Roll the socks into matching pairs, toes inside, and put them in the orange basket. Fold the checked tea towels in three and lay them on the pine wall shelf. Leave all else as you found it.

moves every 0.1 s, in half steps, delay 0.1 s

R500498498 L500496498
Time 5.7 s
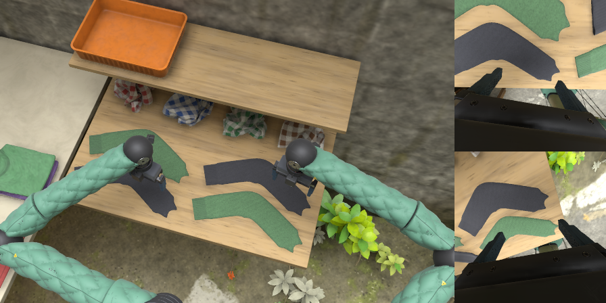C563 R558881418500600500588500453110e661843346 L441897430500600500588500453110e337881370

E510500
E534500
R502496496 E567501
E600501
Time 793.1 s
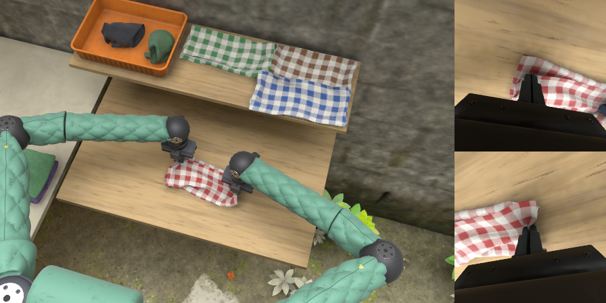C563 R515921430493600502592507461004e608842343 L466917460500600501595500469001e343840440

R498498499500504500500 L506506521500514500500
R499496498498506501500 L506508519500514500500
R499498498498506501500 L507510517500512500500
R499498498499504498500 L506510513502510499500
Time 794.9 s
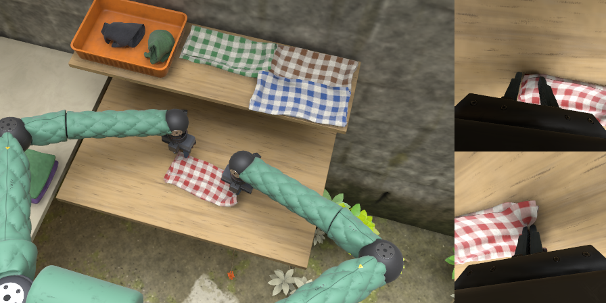C563 R515921430493600501589507456004e608842343 L465921468502600500590498456034e343842440

L491478492499500496504
L491484484499500496500
L489492476499498496504e491504497
L487498464498498494500e484506495
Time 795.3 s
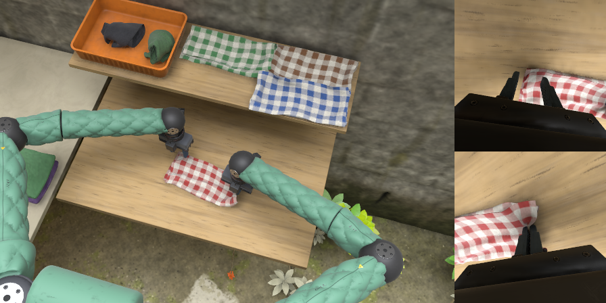C563 R515921430493600502589507456004e608842343 L464917466504600499590496456044e340841439

L485498459498498494500e481508493
L486498460497498497500e486512494
L490496467497500497500e493510496
R499498498 L494498481499500498500
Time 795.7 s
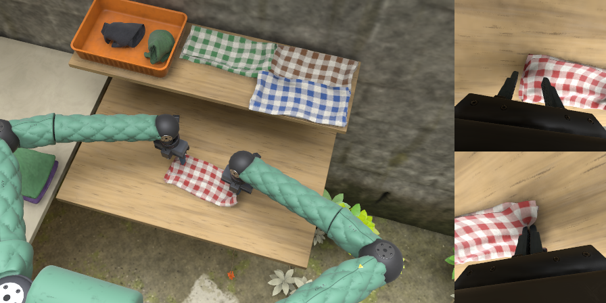C563 R515921430493600502589507456004e608842343 L462917458507600498590492457048e334841437

hold
hold
hold
L499504498500500500503
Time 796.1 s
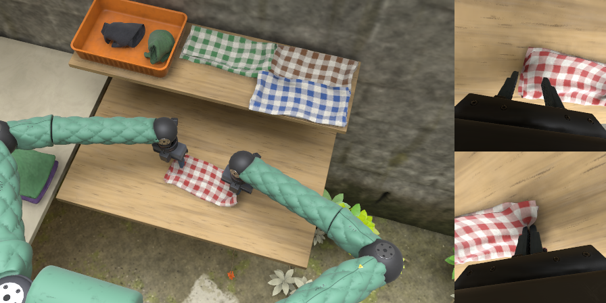C563 R515921430493600501589507456004e608842343 L461917456508600497590491457048e333842437

L499512498
L499516496499500498500
L499516496
L499514496
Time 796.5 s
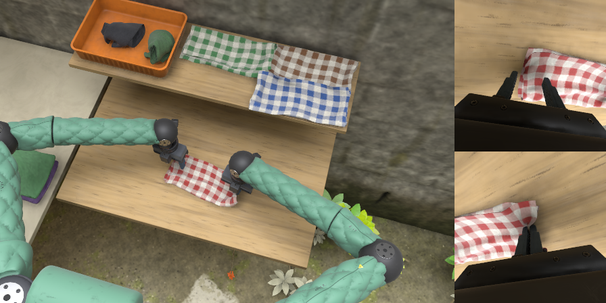C563 R515921430493600501589507456004e608842343 L461919456508600497590491457051e333843437

L499514498
L499508498
hold
hold
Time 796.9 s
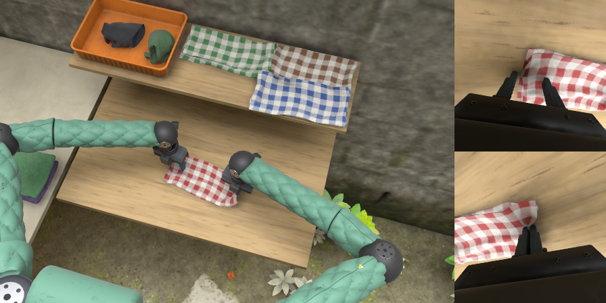C563 R515921430493600501589507456004e608842343 L461923456509600497590491457051e333845436

L498498499
L498500499
L499502498
L499504498
L499504498
